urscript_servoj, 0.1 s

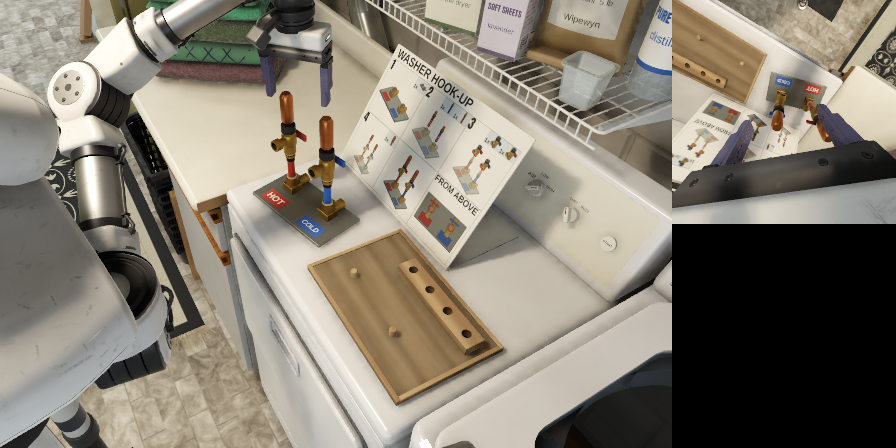R joints -72 119 64 84 60 115 123, 664 172 1248, 1 0 -100, -52 86 -1, 90. Torso joints 630. Base. Camera 200 -501 1730, 45 56 -70, 78 -63 0
servoj([-1.2632, 2.0810, 1.1119, 1.4695, 1.0534, 2.0090, 2.1518])
rq_move(47)
set_torso([0.630])
set_base([0.000, 0.000, 0.0000])

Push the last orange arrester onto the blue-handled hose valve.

servoj([-1.2685, 2.0727, 1.1153, 1.4857, 1.0561, 1.9995, 2.1473])
set_torso([0.651])
set_base([0.000, 0.000, -0.0001])
